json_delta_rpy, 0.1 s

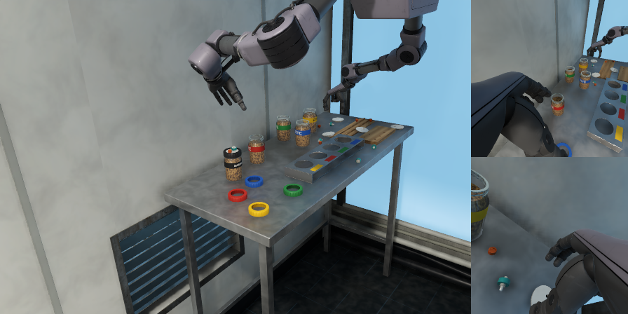R 446 -463 70, 2 1 -100, 100 0 2, 70, tips 15 4 124, 24 89 126, 5 89 126, -11 40 66, -27 38 59. L 351 331 321, -32 -38 -87, -77 64 0, 96, tips 15 12 123, 26 -105 124, 5 -106 125, -16 -106 122, -40 -102 103. Base. Camera -517 1300 687, 63 -67 -39, -75 -66 -7

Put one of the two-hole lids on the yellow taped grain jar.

{"right": {"position": {"x": -1.4, "y": -7.9, "z": -4.4}, "grip": 0.72}}
